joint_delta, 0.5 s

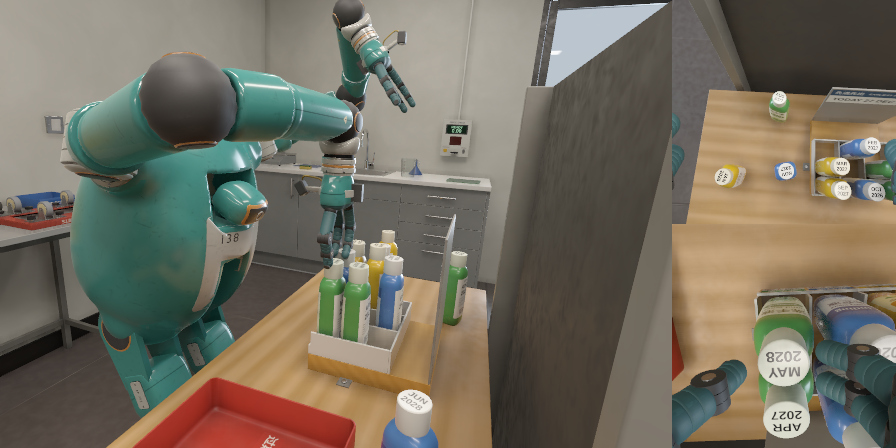R joints 104 52 -74 113 101 -88 -6, 397 -76 225, 1 0 -100, 1 100 0, 44, tips 0 -33 146, 12 28 147, -12 28 147. L joints 117 72 -47 110 -86 108 -25, 447 196 517, 59 0 -81, -1 -100 -1, 126, tips 0 75 145, 12 -74 147, -12 -74 147. Torso joints 467. Base. Camera 610 -700 441, -31 92 -23, 94 33 5

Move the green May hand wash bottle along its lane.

R481491489499476514502470t500516498i500487498m500487498 L500500500499500500499500 B500500500
